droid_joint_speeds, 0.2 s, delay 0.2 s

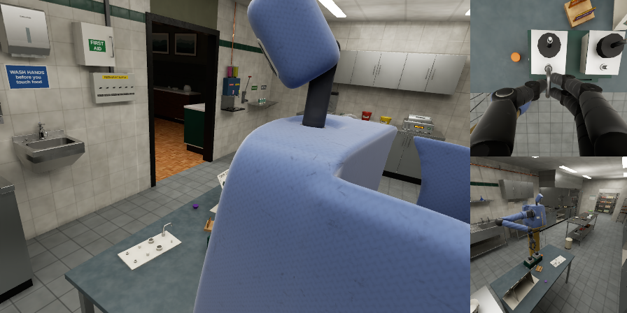R joints 99 78 -121 135 -65 -22 -134, 505 -431 214, 19 2 -98, 10 -100 0, 3, tips 0 -14 175, 15 11 178, -15 12 177. Torso joints 909. Base. Camera -133 421 921, 60 -72 -34, -75 -66 8

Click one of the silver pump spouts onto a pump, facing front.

[0.02, -0.24, 0.03, -0.21, -0.24, 0.39, 0.09, 1.00, 0.000, 0.000, 0.000, 0.000, 0.000, 0.000, 0.000, 0.000, 0.000, 0.000, 0.000, 0.000, 0.00]
